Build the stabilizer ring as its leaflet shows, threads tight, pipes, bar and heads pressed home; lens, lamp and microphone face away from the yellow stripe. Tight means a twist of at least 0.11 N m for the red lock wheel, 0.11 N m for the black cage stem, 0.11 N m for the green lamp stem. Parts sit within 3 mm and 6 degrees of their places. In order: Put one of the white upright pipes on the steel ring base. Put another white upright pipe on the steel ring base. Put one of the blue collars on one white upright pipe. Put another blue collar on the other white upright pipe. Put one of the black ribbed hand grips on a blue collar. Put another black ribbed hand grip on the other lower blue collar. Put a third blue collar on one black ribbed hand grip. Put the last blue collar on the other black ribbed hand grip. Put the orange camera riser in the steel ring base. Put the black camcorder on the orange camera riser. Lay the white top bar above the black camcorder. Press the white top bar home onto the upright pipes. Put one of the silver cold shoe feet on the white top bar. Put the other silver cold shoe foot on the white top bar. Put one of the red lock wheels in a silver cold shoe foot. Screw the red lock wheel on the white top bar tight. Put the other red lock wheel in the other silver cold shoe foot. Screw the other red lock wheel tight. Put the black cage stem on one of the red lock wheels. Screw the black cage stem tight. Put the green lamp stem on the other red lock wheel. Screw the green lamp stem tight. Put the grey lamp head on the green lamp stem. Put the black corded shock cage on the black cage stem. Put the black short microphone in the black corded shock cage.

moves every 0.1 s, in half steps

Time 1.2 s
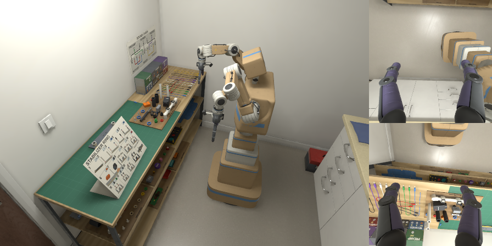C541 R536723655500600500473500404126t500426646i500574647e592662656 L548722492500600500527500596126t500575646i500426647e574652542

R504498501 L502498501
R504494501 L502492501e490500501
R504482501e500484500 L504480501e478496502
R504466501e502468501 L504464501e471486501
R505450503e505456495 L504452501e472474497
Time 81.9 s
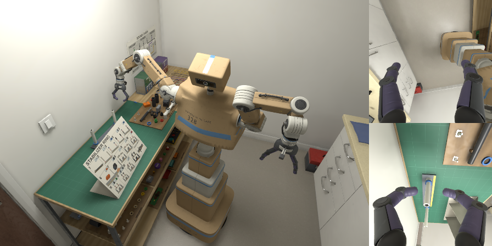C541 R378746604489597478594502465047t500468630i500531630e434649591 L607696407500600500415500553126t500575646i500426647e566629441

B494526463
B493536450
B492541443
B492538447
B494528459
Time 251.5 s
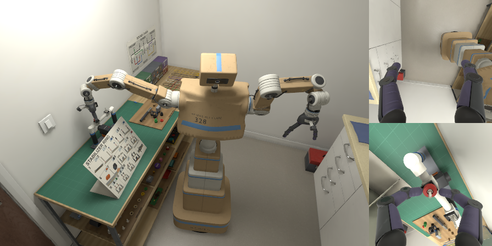C541 R350741539500600501447499585031t500476630i500524631e409657528 L651696454500600500401500513126t500575646i500426647e599630467

R502496501498384499500e487532505
R503496503499384498500
R505498503500386500500
R504498501498382501500
R504496501498382499500
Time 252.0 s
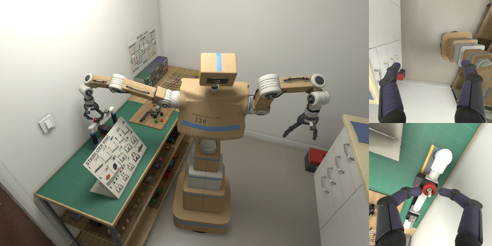C541 R350741539499600500401499486031t500476630i500524631e406664529 L651696454500600500401500513126t500575646i500426647e599629467

R504498501499402498500t500506500i500495500
R502500501500444500500
R502498501500482500500i500495500
R504496501t500498500i500498500
Rt500500499i500497498
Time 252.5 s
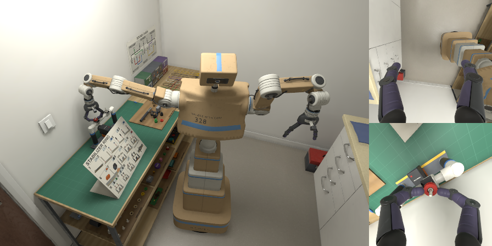C541 R350741539500600500418500443024t500480630i500520631e405667532 L651696454500600500401500513126t500575646i500426647e599629467

Rt500503498i500493496
Rt500506497i500491495
hold
Rt500506498i500492497
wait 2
Ri500491497
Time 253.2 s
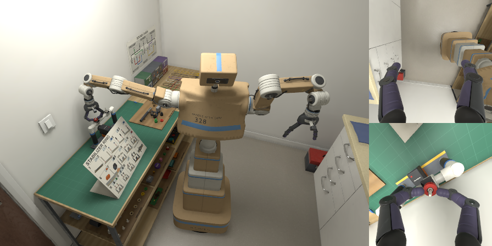C541 R350741539500600500417500444022t500480630i500519630e405667532 L651696454500600500401500513126t500575646i500426647e599629467

hold
R502498501500518500500
R502498501500560500500
R502498501500596500500
R502498501501614502500
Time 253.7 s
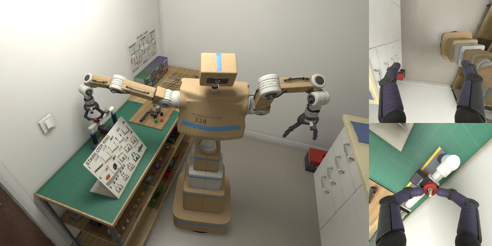C541 R350741539501600500402501478022t500480630i500518631e406665531 L651696454500600500401500513126t500575646i500426647e599629467

R502498499501618502500
R502498499501618502500
R500498500500616500500
R501498502500618500500
R500498500501616502500
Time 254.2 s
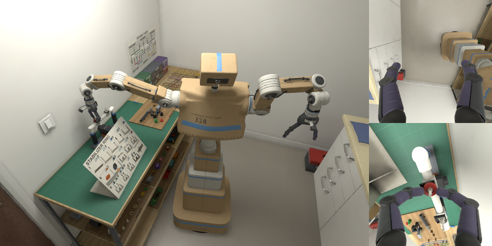C541 R350741539501600500432501574022t500480630i500518631e408659529 L651696454500600500401500513126t500575646i500426647e599629467

R500498500501616502500
R500498500501616502500
R499498502501618502500
R499498502500616500500
R499498502500618500500
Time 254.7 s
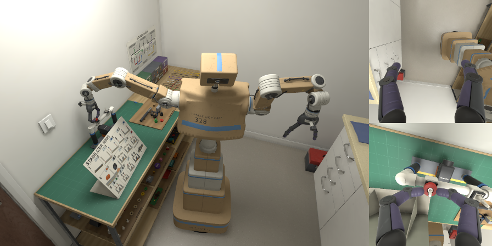C541 R350741539500600500529500596022t500480630i500518631e410654531 L651696454500600500401500513126t500575646i500426647e599629467

R501498502502618499500
R501498502502620499500
R499498504502620501500
R499498504501620502500
R501498504500618500500
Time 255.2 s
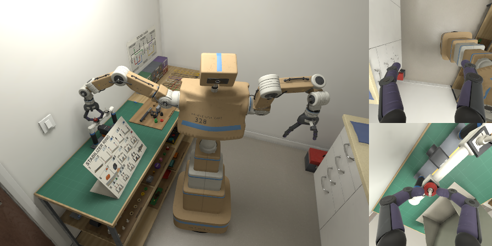C541 R350741539500600500597500523022t500480630i500519631e411653533 L651696453500600500401500513126t500575646i500426647e599629467

R501498504500618500500
R502500506502618499500
R501498504502620499500
R501498504500616500500
R501498504500616500500
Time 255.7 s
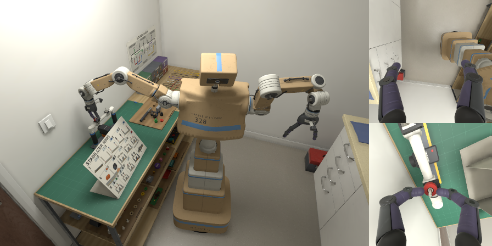C541 R350741539500600500575500434022t500480630i500519631e411654537 L651696454500600500401500513126t500575646i500426647e599629467

R503498503500616500500
R503500503500618500500
R502500501500616500500
R502498501499618498500
R502498501499600498500
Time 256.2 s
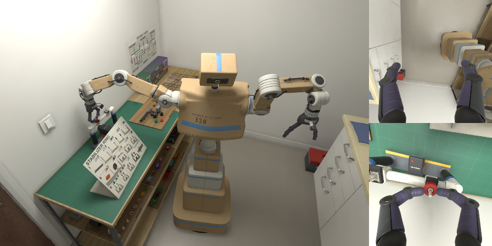C541 R350741539500600500481500402022t500480630i500519631e409659538 L651696454500600500401500513126t500575646i500426647e599629467

R504498501500558500500
hold
hold
Rt500504498i500492496
R502498501500500500500t500502499i500497498
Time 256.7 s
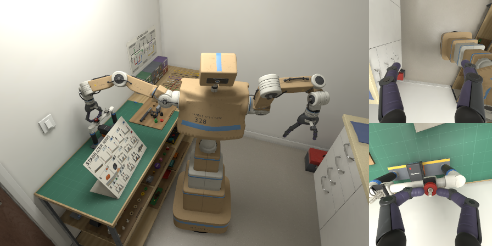C541 R350741539500600500447500415022t500480630i500519631e408661538 L651696454500600500401500513126t500575646i500426647e599629467

Rt500499500i500501500
Rt500497500i500503500
R502498501t500496500i500504500
hold
hold
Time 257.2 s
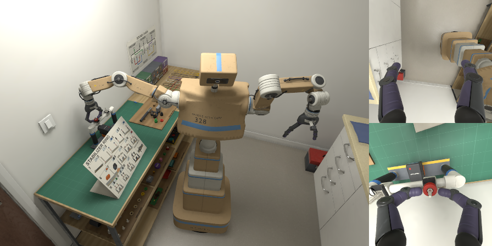C541 R350741539500600500447500415030t500476630i500523631e408661538 L651696454500600500401500513126t500575646i500426647e599629467

Ri500502500
R503496503500496500500i500501500
R503496503500462500500
R502496501500418500500
R504496501500392500500
R502496501498382501500
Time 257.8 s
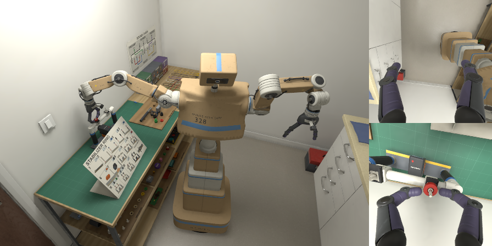C541 R350741539500600501493501400031t500476630i500524631e409659538 L651696454500600500401500513126t500575646i500426647e599629467

R503496503498384501500
R503498503498382501500
R502496501501382502500
R502496501501382502500
R502496501498382501500
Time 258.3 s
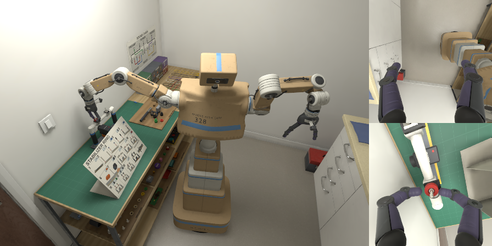C541 R350741539500600501583500444031t500476630i500524631e411654536 L651696454500600500401500513126t500575646i500426647e599629467

R504498501498384501500
R503496503498384501500
R503496503501384502500
R502496501501384502500
R502496501498384501500
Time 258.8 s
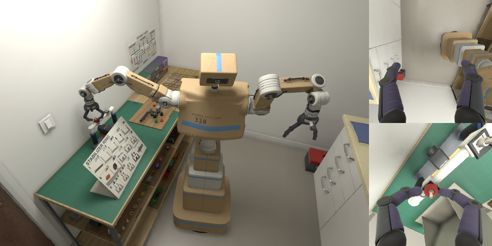C541 R350741539500600501594500534031t500476630i500524631e411653533 L651696454500600500401500513126t500575646i500426647e599629467

R502496501498384501500
R503498503498384501500
R503498503500382500500
R502496501500382500500
R502496501498382501500
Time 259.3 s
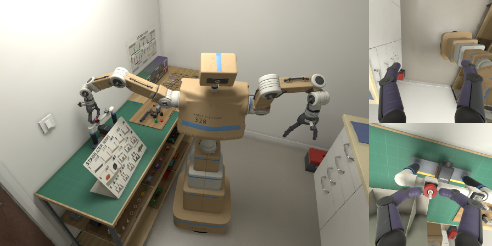C541 R350741539500600501517499599031t500476630i500524631e410654530 L651696454500600500401500513126t500575646i500426647e599629467

R502496501498384501500
R503498503500384500500e485528498
R502498501500384500500
R502498501499382498500
R502496501498384499500
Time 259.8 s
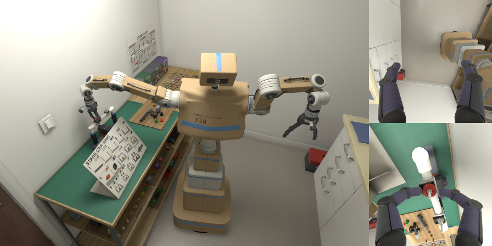C541 R350741539500600501417499555031t500476630i500524631e408660528 L651696454500600500401500513126t500575646i500426647e599629466

R505496503498386499500
R504498501498384501500
R502498501500384500500
R504498501500386500500t500504501i500496500
R504498501499420498500t500505501i500495500
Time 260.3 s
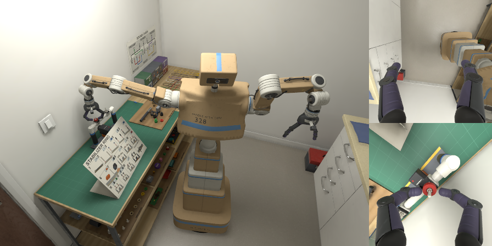C541 R350741539500600500409500458030t500476630i500523631e405667531 L651696454500600500401500513126t500575646i500426647e599629466

Rt500505500i500495500
R504496501498494501500t500503500i500495500
Rt500499499i500498499
Rt500501498i500495497
R502498501t500503497i500492495
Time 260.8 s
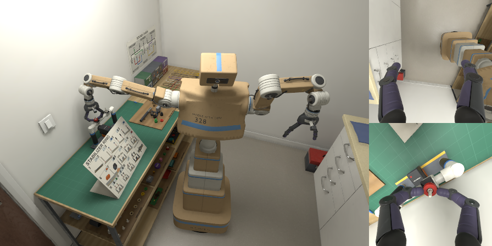C541 R350741539500600500417500444023t500479630i500519631e405668532 L651696454500600500401500513126t500575646i500426647e599629466

Rt500505497i500492495
Rt500506498i500491497
hold
hold
hold
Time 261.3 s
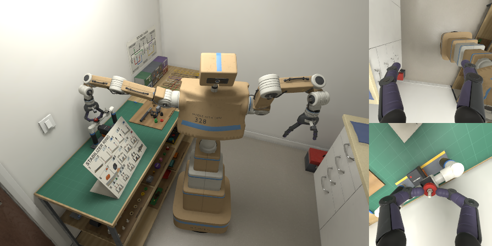C541 R350741539500600500417500444021t500480630i500518630e405668533 L651696454500600500401500513126t500575646i500426647e599629466

R503496503500546500500i500491496
R503496503500594500500
R504496501500616500500
R504498501500616500500
R502498499500616500500
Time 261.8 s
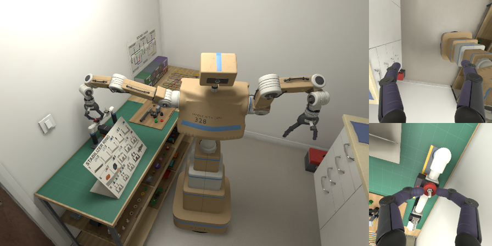C541 R350741539500600500401500514021t500480630i500517630e406663530 L651696454500600500401500513126t500575646i500426647e599629466

R502496499500616500500
R502496499501618502500
R502498501501618502500
R501498502501616502500
R500498500500618500500
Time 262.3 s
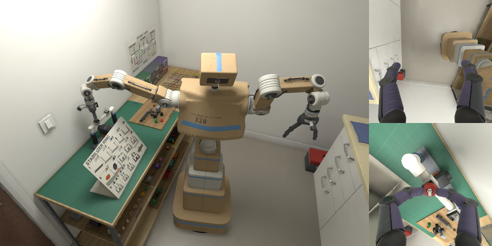C541 R350741539500600500463500593021t500480630i500517630e409657529 L651696454500600500401500513126t500575646i500426647e599629466

R500498500500616500500
R500498500500616500500
R501496502502616499500
R499498502502618499500
R499498502502618501500
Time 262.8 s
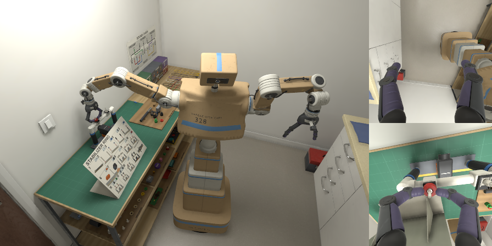C541 R350741539501600500561500579021t500480630i500518630e411654531 L651696454500600500401500513126t500575646i500426647e599629467

R501496502501618502500
R499496502501618502500
R499498502500618500500
R499498502502616499500
R501498504502618499500
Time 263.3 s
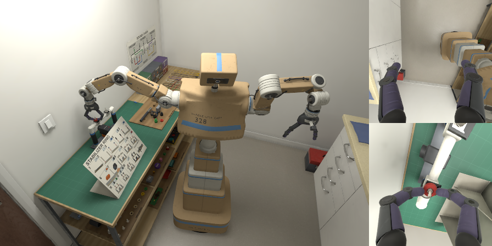C541 R350741539501600500599499486021t500480630i500518630e411653534 L651696454500600500401500513126t500575646i500426647e599629467

R501498504501616502500
R499498504501616502500
R501498504500618500500
R501498504500616500500
R501498504500616500500
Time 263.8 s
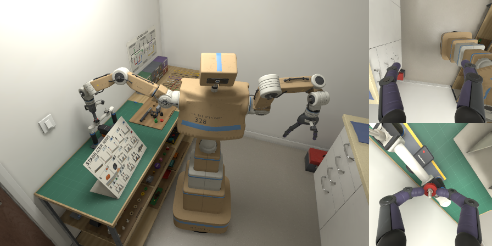C541 R350742539500600500547500412021t500480630i500518630e410656538 L651696454500600500401500513126t500575646i500426647e599629467

R501498504500616500500
R501498504499616498500
R502498501500610500500
R502498501500570500500
hold
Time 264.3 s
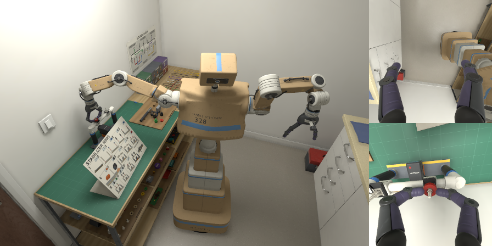C541 R350742539500600500452500412021t500480630i500518630e408660539 L651696454500600500401500513126t500575646i500426647e599629467

hold
R502498501500500500500
hold
hold
Rt500504498i500493497
Rt500501499i500497499
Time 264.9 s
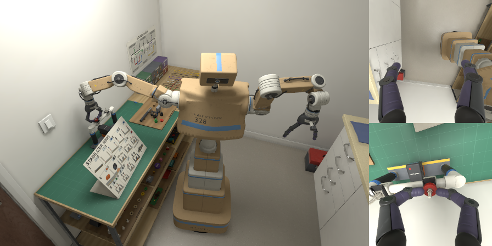C541 R350742539500600500447500415021t500480630i500518630e408661538 L651696454500600500401500513126t500575646i500426647e599629466

Rt500499500i500501500
Rt500497500i500503500
Rt500496500i500504500
hold
Ri500503500
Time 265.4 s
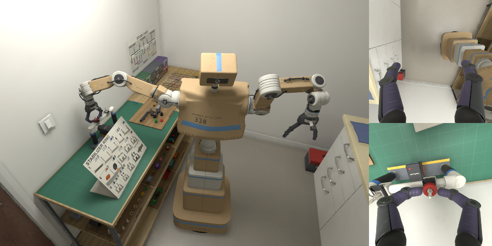C541 R350742539500600500447500415029t500476630i500521631e408661538 L651696454500600500401500513126t500575646i500426647e599629466

hold
R503496503500492500500
R503496503500454500500t500501500
R502496501500410500500
R504496501500388500500
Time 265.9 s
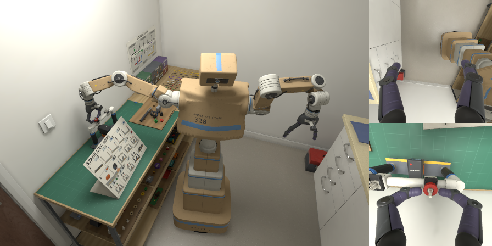C541 R350742539500600500475500403031t500476630i500523631e409659538 L651696454500600500401500513126t500575646i500426647e599629466

R502496501500382500500
R503496503498382501500
R503496503498384501500
R504496501499382502500
R502496501499386502500
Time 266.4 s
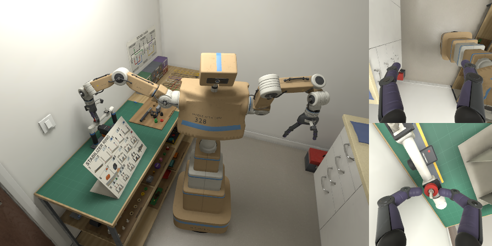C541 R350742539500600500573500431030t500476630i500523631e411655536 L651696454500600500401500513126t500575646i500426647e599629466

R502496501500384500500
R503498503500382500500
R502496501498382501500
R503496503498382501500
R503496503499384502500
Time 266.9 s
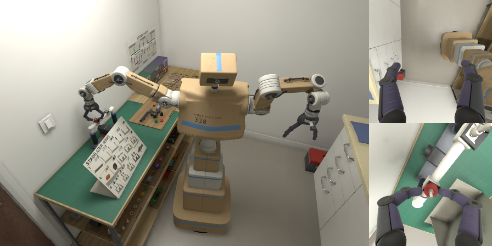C541 R350742539501600500598499517030t500476630i500523631e411653533 L651696454500600500401500513126t500575646i500426647e599629466

R502496501499382502500
R502496501500382500500
R502498501500384500500
R502498501498382501500
R501496502498384501500
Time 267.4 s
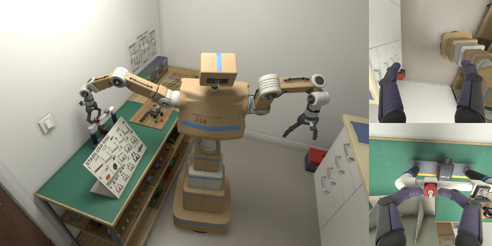C541 R350742539500600500524500597030t500476630i500523631e410654530 L651696454500600500401500513126t500575646i500426647e599629466

R503496503500382500500
R503498503500384500500
R502496501498384501500
R502496501498384499500
R503498503499382498500
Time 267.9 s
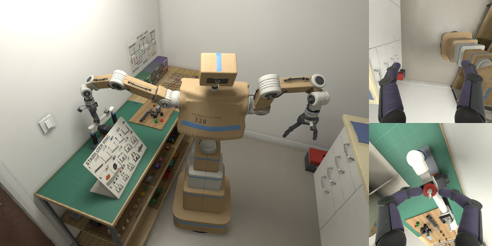C541 R350741539500600500428500570030t500476630i500523631e408658529 L651696454500600500401500513126t500575646i500426647e599629466

R503498503500382500500
R504498501498386501500
R504496501498386501500e488536516
R502498501499384498500
R505498503499390498500t500505500i500495500
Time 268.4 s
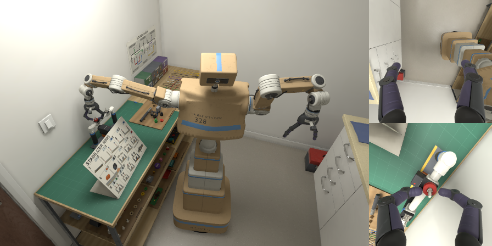C541 R350741539500600500404500472030t500476630i500523631e406666531 L651696454500600500401500513126t500575646i500426647e599629466

R504498501499430498500
R504498501500474500500i500495500
Rt500498500i500495500
Rt500500499i500497498
Rt500503498i500493496
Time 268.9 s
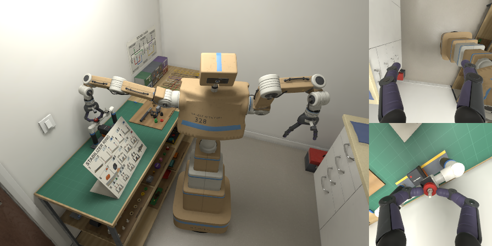C541 R350742539500600501417500444023t500478630i500518631e405668533 L651696453500600500401500513126t500575646i500426647e599629466

Rt500508496i500490494
hold
Rt500508497i500489496
hold
Ri500489495
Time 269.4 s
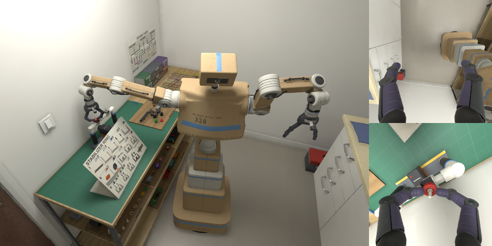C541 R350742539500600500417500444021t500480629i500518630e405668533 L651696454500600500401500513126t500575646i500426647e599629466

Rt500506497i500490495
Rt500504498i500494497
R502496501498508501500t500503499i500495498
R502496501498548501500
R502496501500594500500
R504496501500622500500i500494498
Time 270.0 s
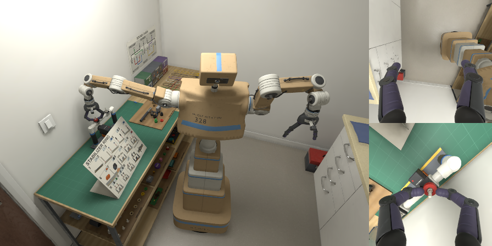C541 R350742539500600500403500474021t500480630i500518630e406666532 L651696454500600500401500513126t500575646i500426647e599629466

R504498501501626502500t500505498i500493497
R502498499501624502500i500492496
R502496499500626500500t500506497i500491495
R501496502500624500500t500507497i500490495
R501498502500624500500i500488495
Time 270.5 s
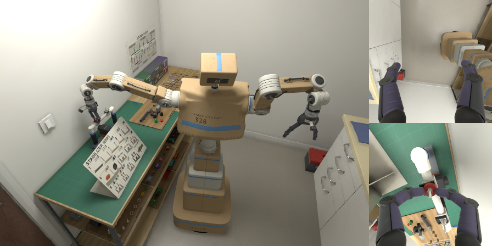C541 R350742539501600500435501576020t500480629i500517630e408659529 L651696454500600500401500513126t500575646i500426647e599629466

R500498500502624501500
R500498500502626501500
R500498500501626502500i500489494
R501498502500626500500
R501498502500626500500
